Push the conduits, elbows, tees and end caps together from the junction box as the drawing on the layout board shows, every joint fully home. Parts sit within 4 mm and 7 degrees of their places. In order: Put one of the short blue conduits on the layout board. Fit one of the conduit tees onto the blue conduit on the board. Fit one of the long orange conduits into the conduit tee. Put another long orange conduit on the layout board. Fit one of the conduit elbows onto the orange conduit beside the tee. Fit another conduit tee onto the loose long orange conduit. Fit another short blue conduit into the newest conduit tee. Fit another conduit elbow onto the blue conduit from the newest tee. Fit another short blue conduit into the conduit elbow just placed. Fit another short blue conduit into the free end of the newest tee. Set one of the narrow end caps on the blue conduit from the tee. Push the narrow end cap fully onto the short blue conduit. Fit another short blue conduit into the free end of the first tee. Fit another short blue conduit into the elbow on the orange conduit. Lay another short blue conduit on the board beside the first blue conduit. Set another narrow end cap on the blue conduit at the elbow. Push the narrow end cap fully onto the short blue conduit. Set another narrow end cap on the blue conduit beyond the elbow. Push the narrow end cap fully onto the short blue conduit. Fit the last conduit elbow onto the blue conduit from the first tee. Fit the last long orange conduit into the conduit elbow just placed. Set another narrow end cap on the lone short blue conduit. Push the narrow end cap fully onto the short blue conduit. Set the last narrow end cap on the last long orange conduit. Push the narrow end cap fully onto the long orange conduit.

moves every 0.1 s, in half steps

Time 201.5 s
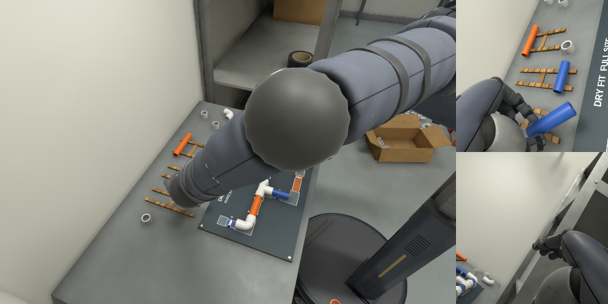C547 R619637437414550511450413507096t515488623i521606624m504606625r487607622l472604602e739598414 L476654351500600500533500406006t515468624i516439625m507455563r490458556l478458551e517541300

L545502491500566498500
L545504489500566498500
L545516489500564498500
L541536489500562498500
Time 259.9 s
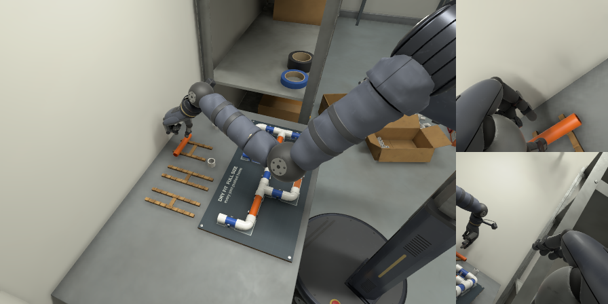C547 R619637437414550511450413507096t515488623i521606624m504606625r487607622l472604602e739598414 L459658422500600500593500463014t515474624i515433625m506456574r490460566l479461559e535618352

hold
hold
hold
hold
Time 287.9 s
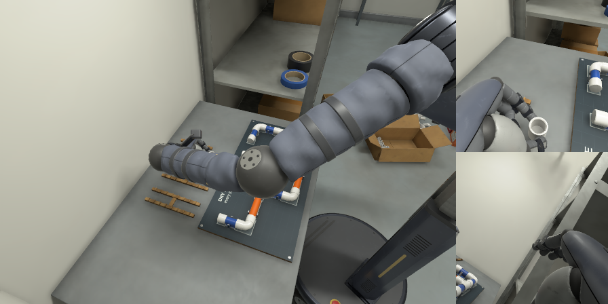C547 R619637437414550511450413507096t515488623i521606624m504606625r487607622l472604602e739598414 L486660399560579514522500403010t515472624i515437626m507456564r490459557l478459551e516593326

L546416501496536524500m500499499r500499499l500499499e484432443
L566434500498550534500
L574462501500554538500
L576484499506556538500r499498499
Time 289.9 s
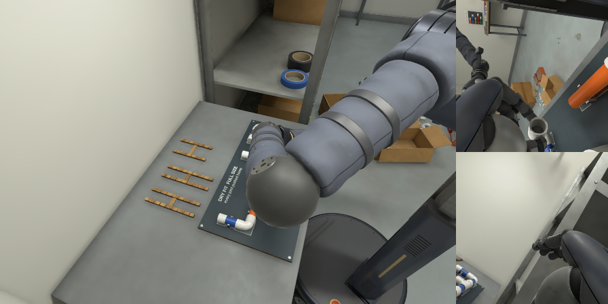C547 R619637437414550511450413507096t515488623i521606624m504606625r487607622l472604602e739598414 L557653394515572568402500522011t515472624i515437626m507455563r489457555l478458550e519573303

L540580497526540494500
L526582498516526495500
L512558499508512497500
L502530498
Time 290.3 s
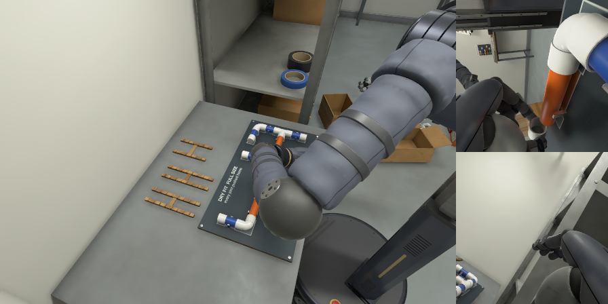C547 R619637437414550511450414507096t515488623i521606624m504606625r487607622l472604602e739598414 L562667394529563572407500537011t515472624i515437626m507455563r489457555l478458550e525590306

L500512500
hold
L500500500
hold
L500502498
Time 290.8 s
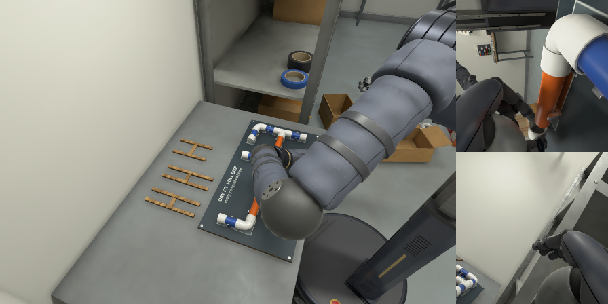C547 R619637437414550511450413507096t515488623i521606624m504606625r487607622l472604602e739598414 L562668394528564571407500537011t515472624i515437626m507455563r489457555l478458550e525591306

L500506494498498502500
L499508492
L499506492500498500500
L497502492
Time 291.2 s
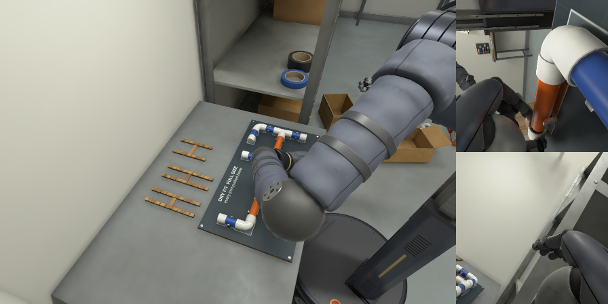C547 R619637437414550511450413507096t515488623i521606624m504606625r487607622l472604602e739598414 L562669392527564572406500535010t514472624i515437626m507455563r489457555l478458550e526590305

L495500488e511500489
L495500488e515504487
hold
hold
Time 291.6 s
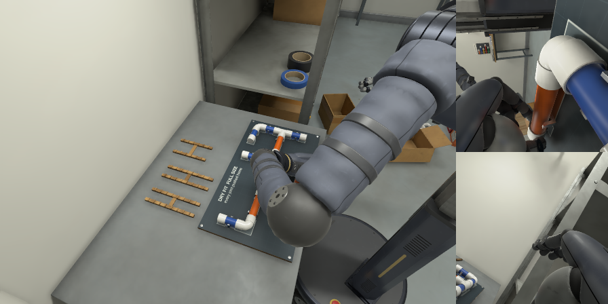C547 R619637437414550511450413507096t515488623i521606624m504606625r487607622l472604602e739598414 L561669391527564572406500535011t514472624i515437626m507455563r489457555l478458550e528591303

hold
Lt502491498i502509497
Lt500501500i500501500
Lt500502500i500499500
Lt500502500i499498500
Lt501503500i500497500
Lt501504500i500494500m500500502r500501502l500501501
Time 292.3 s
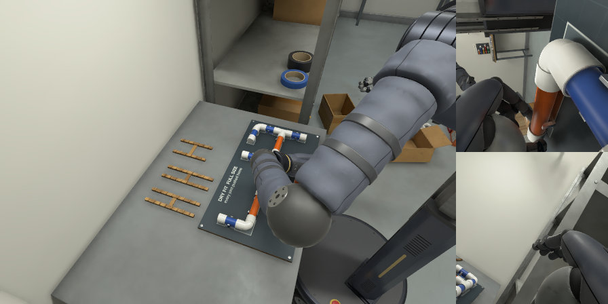C547 R619637437414550511450413507096t515488623i521606624m504606625r487607622l472604602e739598414 L561669390527564572406500535015t514475624i515434626m507455563r489457555l478458550e528590303

Lt501502500m500500504r501504504l501502505
Li500497499m500500506r500501505l501501504
Li500500499m499500506r500501503l501502504
Lt500499500m499500505r500499504l500501504
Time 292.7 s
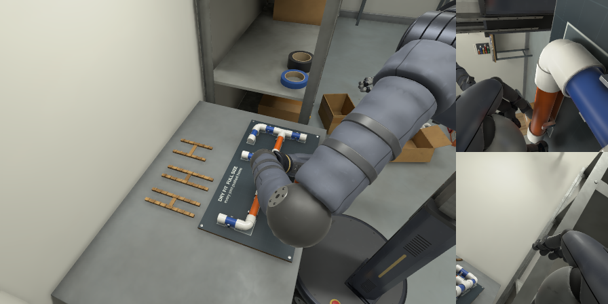C547 R619637437414550511450413507096t515488623i521606624m504606625r487607622l472604602e739598414 L561669390527564572406500535019t515477624i515430625m507455569r490459560l478460555e528590303

L500500502498500502500m500501504l500501504
L500498502494500502500m500501503r500499503l500499503
L503496508484500507500m500500502r500500502l501500502
L507494520467502512500
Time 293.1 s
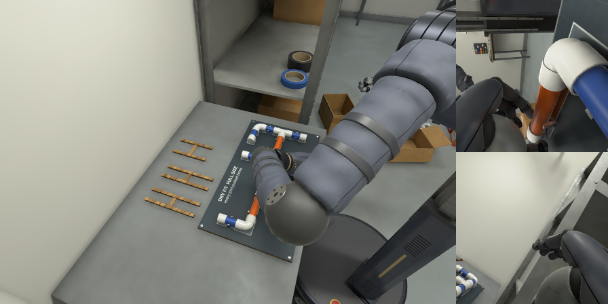C547 R619637436414550511450413507096t515488623i521606624m504606625r487607622l472604602e739598414 L561669391526569568406500535018t515476624i515430625m506456573r490459564l478461559e526590305

L510492529453502517500m500500501r500501501
L510492531440500522500r500501501
L506492532434500526500
L498492534432500528500
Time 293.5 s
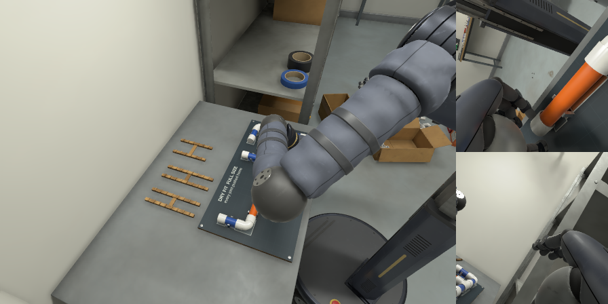C547 R619637437414550511450413507096t515488623i521606624m504606625r487607622l472604602e739598414 L563668396514593534407500537018t515476624i515430625m506457574r490460566l479461560e522597319

L490494533432500528500
L484496529432498528500
L485496521440500524500
L489498509457500517500
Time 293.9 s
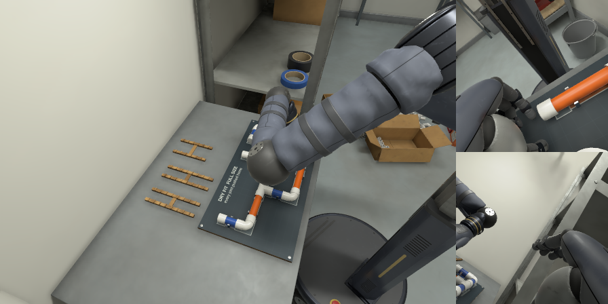C547 R619637437414550511450414507096t515488623i521606624m504606625r487607622l472604602e739598414 L559668400495599487407500537018t515476624i515430625m506457574r490460566l479461560e523606345

L492500497475500510500
L493502486490500503500
L493502482
L493502482500500500500
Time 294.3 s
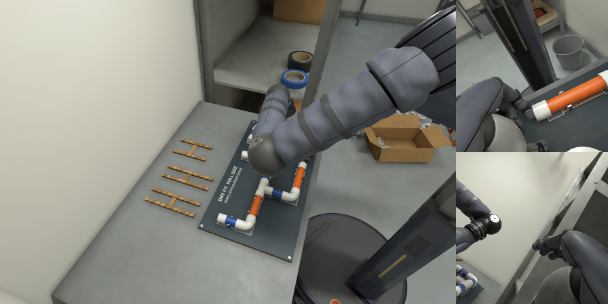C547 R619637437414550511450413507096t515488623i521606624m504606625r487607622l472604602e739598414 L557667399491597476407500537018t515476624i514430625m506457574r490460566l479461560e523607348

L493502480
L492504475i501501501
L491504477
hold
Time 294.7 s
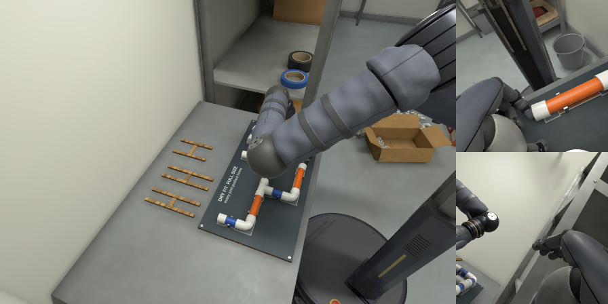C547 R619638437414550511450413507096t515488623i521606624m504606625r487607622l472604602e739598414 L557667397491597477407500536019t515476624i514428626m506457574r490460566l479461560e522606346

Li502503500
L493504482i502503500
Li502504499
L493504478
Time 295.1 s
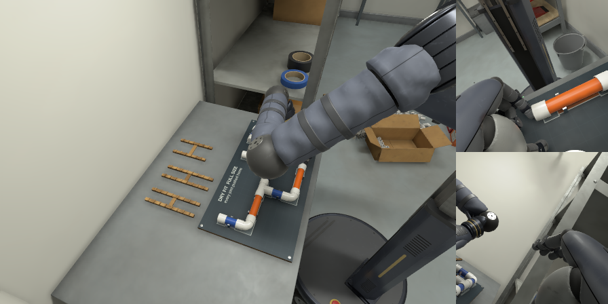C547 R619638437414550511450413507096t515488623i521606624m504606625r487607622l472604602e739598414 L557667397491597477407500536019t515476624i514428626m506457574r490460566l479461560e522606346

L492504473
L488504469i502504500
L488504467
L490504469i503504500
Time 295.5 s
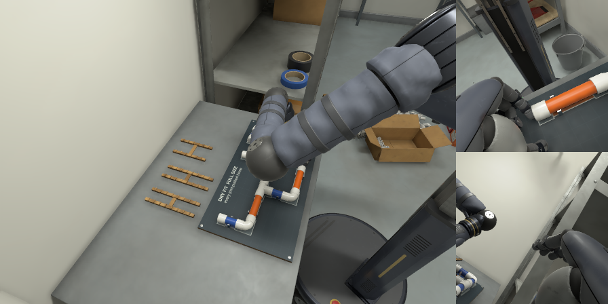C547 R619638437414550511450413507096t515488623i521606624m504606625r487607622l472604602e739598414 L556668395491597477407500535018t515476624i514429625m506457574r490460566l479461560e522605343

hold
hold
hold
Li503504499
hold
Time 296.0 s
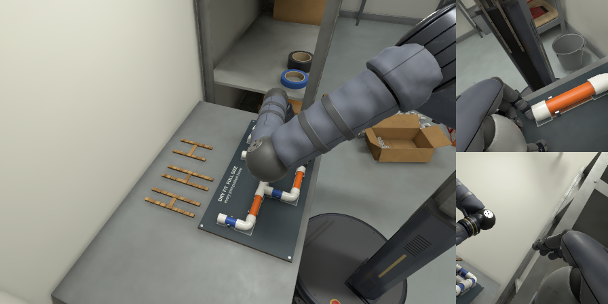C547 R619638437414550511450413507096t515488623i521606624m504606625r487607622l472604602e739598414 L556668394491597477406500535018t515476624i514430625m506457574r490460566l479461560e521605343

L492504475
hold
Li504504500
L492504475i504505500
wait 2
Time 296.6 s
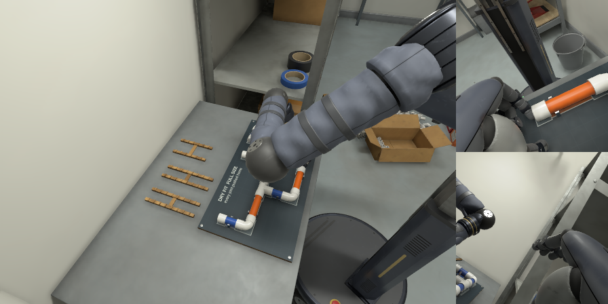C547 R619638437414550511450413507096t515488623i521606624m504606625r487607622l472604602e739598414 L556668394491597478406500535018t515476624i514430625m506456574r490460566l479461560e521604342

L497504488
L502502500
L503502510
L505498514
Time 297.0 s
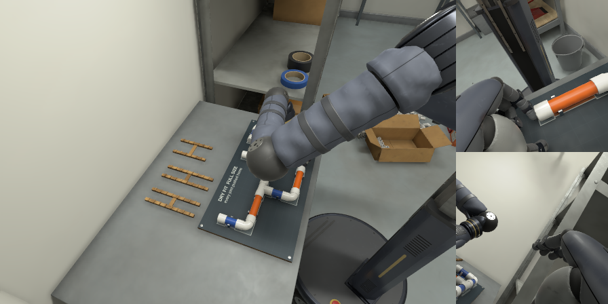C547 R619637436414550511450413507096t515488623i521606624m504606625r487607622l472604602e739598414 L556668395491597476407500536017t515476624i518433625m506456574r490460566l479461560e522606345

L503486510i502502500
L500468504500500500500i499500500
L492434497500496500500i497497500
L479406491502490498500t501504500i497493500e465458476
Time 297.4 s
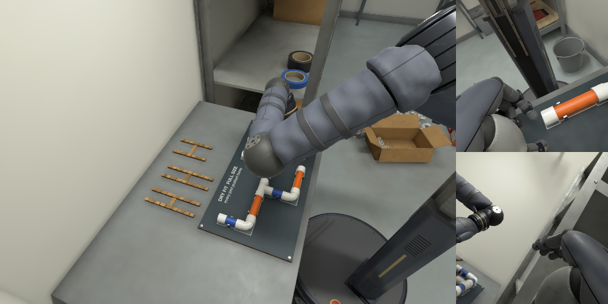C547 R619637437414550511450413507096t515488623i521606624m504606625r487607622l472604602e739598414 L555657396491597476406500534017t515476624i516432625m506456574r490460566l479461560e521604345

L455400479506480498500t500510500i498487500e457438449
L430410465506468498500i499489500
L413428454508458497500t500506500
L401446450510454497500
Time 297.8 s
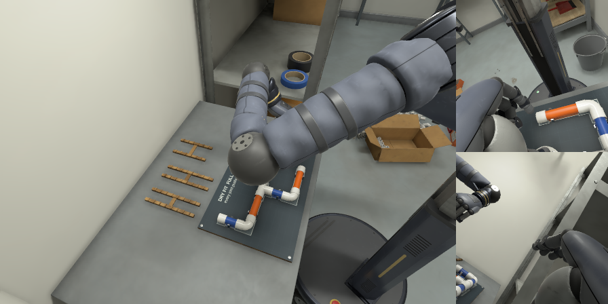C547 R619637437414550511450413507096t515488623i521606624m504606625r487607622l472604602e739598414 L540640389498598480401500510032t515486624i515420625m506456574r490460566l479461560e513589330

L393458447510450499500
L391464447510450501500
L393466447510450503500
L393466449512450503500
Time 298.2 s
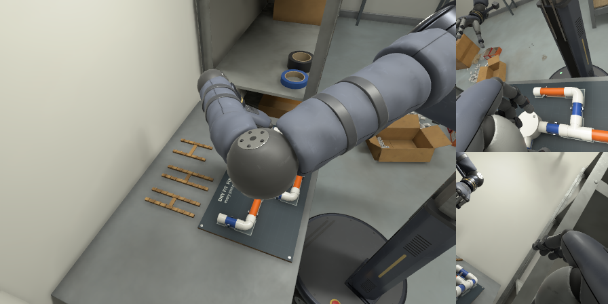C547 R619637437414550511450413507096t515488623i521606624m504606625r487607622l472604602e739598414 L518632378503599488404500473033t515486624i515420625m506456574r490460566l479461560e513568310

L393466449512450505500
L393466447510450505500
L395468447510450507500
L401470452508452506500
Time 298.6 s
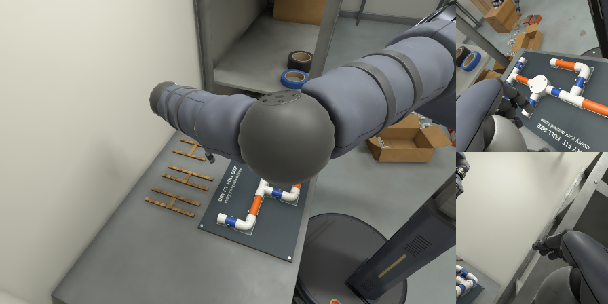C547 R619637437414550511450413507096t515488623i521606624m504606625r487607622l472604602e739598414 L495625367502600497420500440033t515486624i515420625m506456574r490460566l479461560e516548301

L424476461506464506500
L450484475504476504500
L475492488502488502500
hold
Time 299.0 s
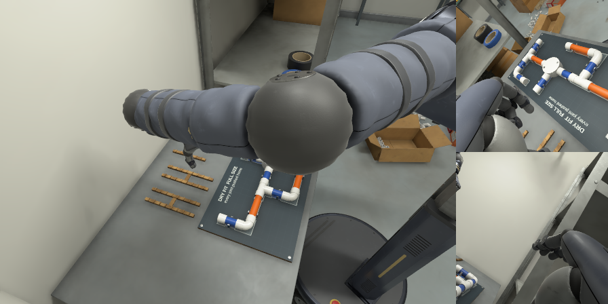C547 R619637436414550511450413507096t515488623i521606624m504606625r487607622l472604602e739598414 L485622362500600500431500428033t515486624i515420625m506456574r490460566l479461560e518541299

L500500500
hold
hold
hold
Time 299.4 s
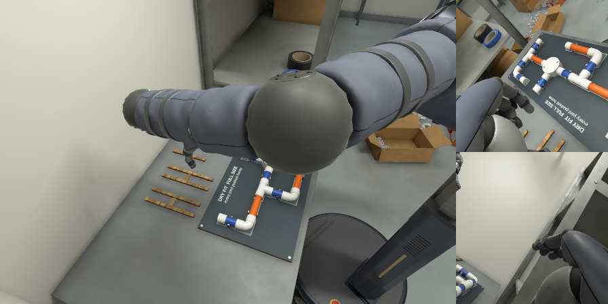C547 R619637437414550511450413507096t515488623i521606624m504606625r487607622l472604602e739598414 L485622362500600500430500428033t515486624i515420625m506456574r490460566l479461560e518541299

hold
hold
hold
hold
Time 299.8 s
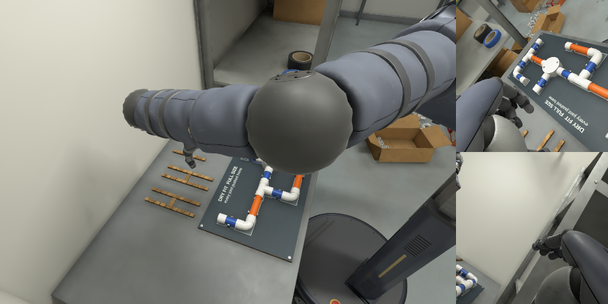C547 R619637437414550511450413507096t515488623i521606624m504606625r487607622l472604602e739598414 L485622362500600500430500428033t515486624i515420625m506456574r490460566l479461560e518541299

done
